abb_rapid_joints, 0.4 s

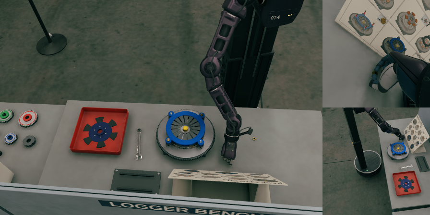R joints 30 34 -71 58 4 -37 88, 486 -272 848, -1 0 -100, 92 -39 -1, 4, tips 15 25 91, 16 46 92, 6 37 55, -8 33 50, -18 33 45. Torso joints 925. Base. Camera 1072 -592 2170, -58 3 -81, 16 98 -7
MoveAbsJ [29.7,34.3,-70.7,57.7,3.9,-36.6,88.4], vmax, fine, tool0;
g_MoveTo 3.7;
Set_thumb [14.6,25.2,90.6];
Set_index [15.7,46.4,92.0];
Set_middle [5.6,36.5,54.8];
Set_ring [-7.9,33.3,49.7];
Set_little [-17.5,32.8,45.1];
Set_torso [924.9];
Set_base [0.0,0.0,0.0];

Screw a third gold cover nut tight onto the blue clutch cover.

MoveAbsJ [29.9,37.4,-70.3,64.4,5.5,-40.4,87.4], vmax, fine, tool0;
g_MoveTo 0.0;
Set_thumb [14.4,28.5,88.4];
Set_index [16.8,41.1,89.1];
Set_middle [5.7,37.5,53.4];
Set_ring [-7.9,33.8,48.2];
Set_little [-17.5,33.8,43.8];
Set_base [0.1,-0.1,0.0];
